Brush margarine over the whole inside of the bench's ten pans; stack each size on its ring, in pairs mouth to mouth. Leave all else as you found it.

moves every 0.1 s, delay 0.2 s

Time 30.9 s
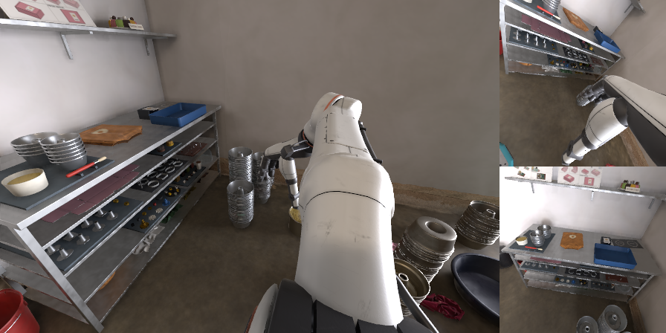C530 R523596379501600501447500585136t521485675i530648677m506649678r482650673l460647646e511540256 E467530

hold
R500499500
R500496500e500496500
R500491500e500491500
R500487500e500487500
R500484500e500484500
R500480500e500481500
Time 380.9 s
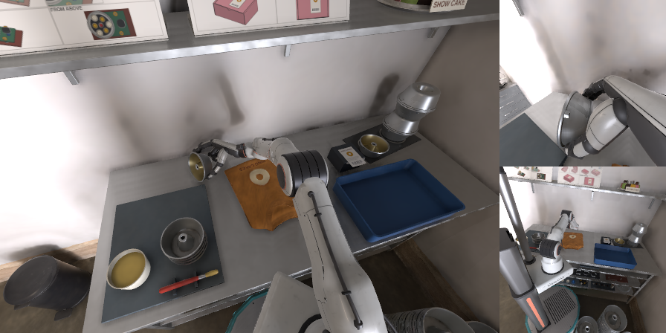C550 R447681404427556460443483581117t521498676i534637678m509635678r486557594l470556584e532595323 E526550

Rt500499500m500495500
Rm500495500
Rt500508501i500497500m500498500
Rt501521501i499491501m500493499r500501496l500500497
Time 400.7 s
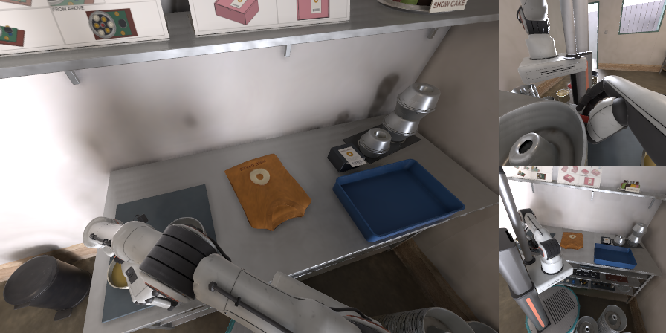C550 R448688285565576507530483406028t522542677i533591678m509591678r486557594l469556585e472593275 E526550

hold
Rt499505500i500495500m500495500
Rt499505500i500495500m500495500
Rt499505500i500495500m500495500
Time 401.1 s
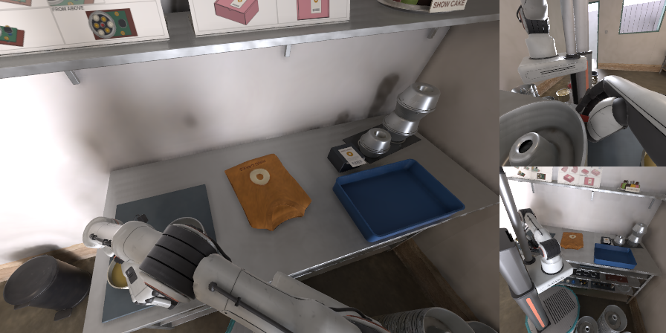C550 R448688285565576507530483406020t522546677i533588678m509587678r486557594l469556585e472593275 E526550

Rt500505500i500495500m500494500
Rt500502500i500499500m500494500
Rt501500500m499493499
Ri500501500m499492499
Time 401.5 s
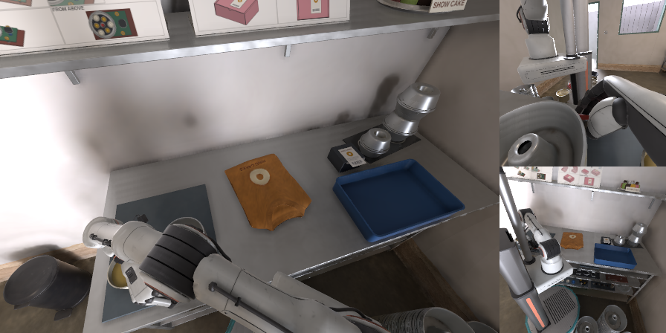C550 R448688285565576507530483406012t521550677i534583678m509584679r486557594l469556585e472593275 E526550

Rt501508498i499496499m499495497r500500499l501500499
Rt501518494i499491497m499490495r500500496l501500496
Rt502527490i498486495m499486492
R501493501t503527490i497486495m499484493r500500496l501501496
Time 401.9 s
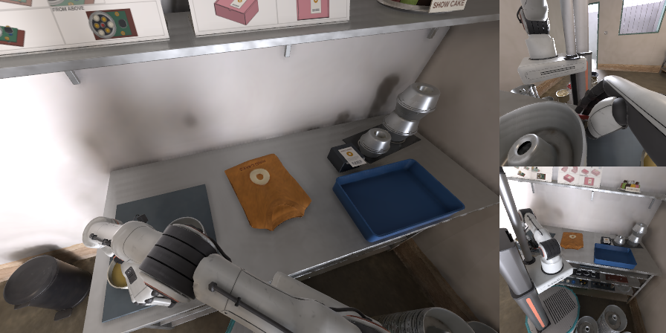C550 R448688285565576506530482406010t521551677i533583678m509583679r486557593l470556584e472593275 E526550

R500480501i497486495m499484493r500500496l501501496
R492470498499500505500t503523492i498488496m499487494r500500496
R480468494497501513500t502520493i498490497m499489495r500501496l500501497
R469469489494501520500t502523492i498489496m499488494r500501496l500501497
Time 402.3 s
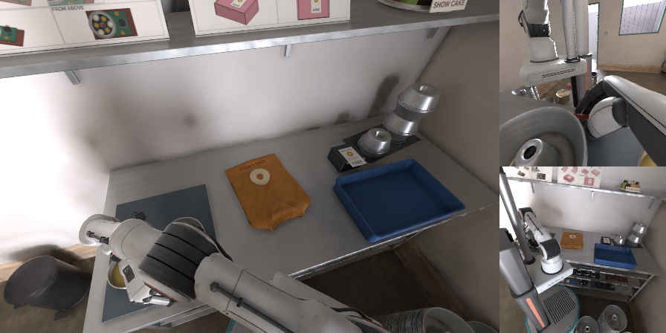C550 R447683285564576507530483406007t521553676i534582678m510581678r486557588l470557579e473590274 E526550

R462473487492500525500t502526490i497487495m499487493r500501496l500501497
R460474490493499528500t502523492i498488496m499488495r500501496l500501497
R460468497496498529500t502526491i498487496m498487494l500501497
R462461505499496529500t503527490i497487495r499502498
